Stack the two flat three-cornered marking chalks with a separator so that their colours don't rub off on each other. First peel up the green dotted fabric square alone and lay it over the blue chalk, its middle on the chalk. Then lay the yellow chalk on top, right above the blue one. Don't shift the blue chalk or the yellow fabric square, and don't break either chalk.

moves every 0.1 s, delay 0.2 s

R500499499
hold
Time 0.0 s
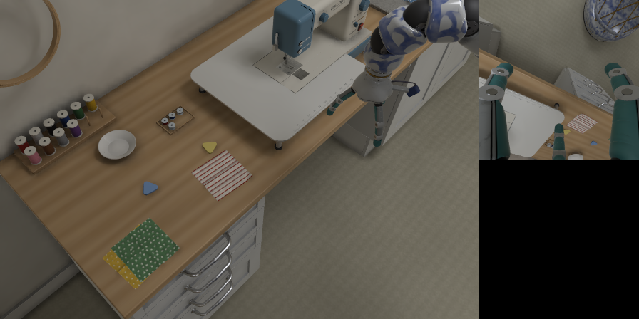C555 R579719435500600500429500430142t500418647i571541647m429541647e643656422

hold
R500499498
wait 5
R497499497500499500500t500501500i499500500m501500500
R480495490500496501500t500512500i490494500m510494500e485499502
R460492482500491502500e468497503
R444488476499488503500t500510499i491495499m509495499
R438487474499487504500t500507499i491495499m509495499
R437487474499487504500t500506500i490495500m510495500
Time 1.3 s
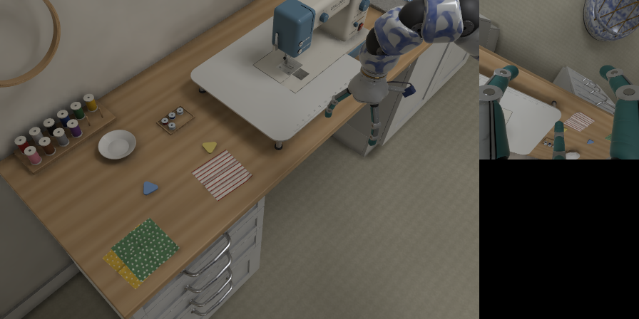C555 R574718433499600500432499427128t500428647i562536647m438536647e638656423

R437487474500486505500t500506500i490494500m510494500
R437486473500486505500t500506500i489494500m511494500
R437486472500486505500t500507500i490494500m510494500
R437487473499487504500t500508500i490494500m510494500
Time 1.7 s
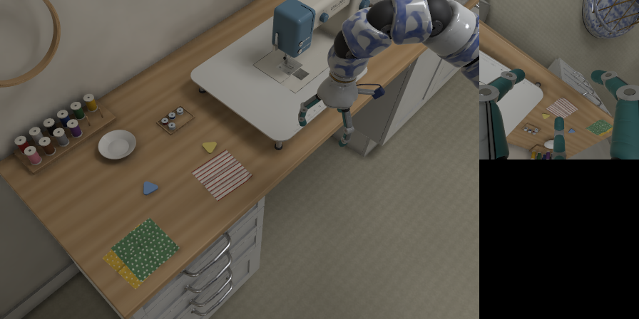C555 R551713425495600498446495416103t500437647i550529647m450529647e616656423

R437488473499487504500t500508500i490494495m510494495e445492488
R437487473499486504500t500509500i490494492m510494492
R438487473500486504500t500509500i488493487m512493487
R438486473500486505500t500511496i489494490m511494490
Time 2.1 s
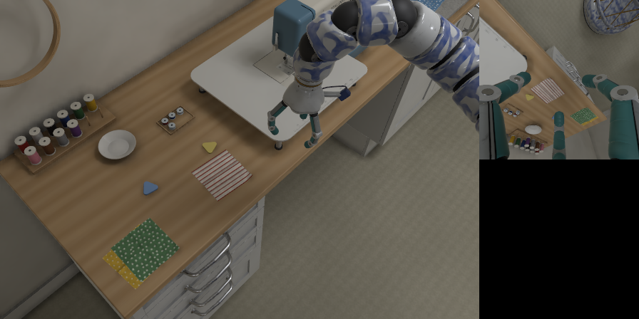C555 R532710418491600495458492410080t500446646i539523646m461523646e601654420

R437487473500487505500t500512492i490494494m510494494
R437487473500487505500t500512489i491495498m509495498
R437487473500487504500t500513490i495497500m505497500
R437487474500486504500t500510494i496497500m504497500
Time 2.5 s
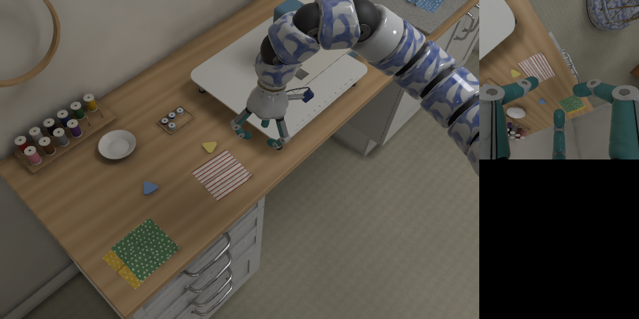C555 R508705409487599492475489404046t500461641i524514633m476514633e577653413

R437486474500487505500t500507497i497498500m503498500e445488463
R438487474500487505500t500505499e445489461
R438487474501487505500t500504500e444489458
R438486474501487505500t500504500e442488457
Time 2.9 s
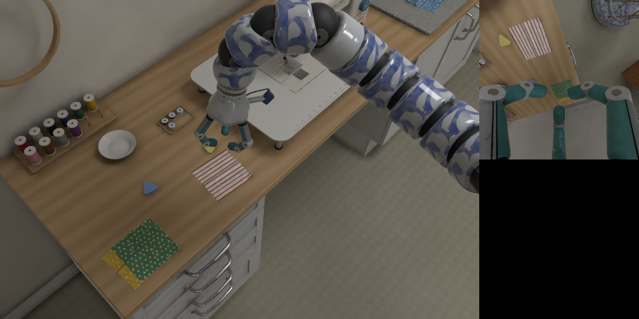C555 R487701401485598488491487401030t500473633i518510633m482510633e557650402

R439488475501487505500t500504499i498499499m502499499
R441487476501488505500t500503500i500501500m500501500
R444489477500488504500
R447488477500489504500i501501500m499501500
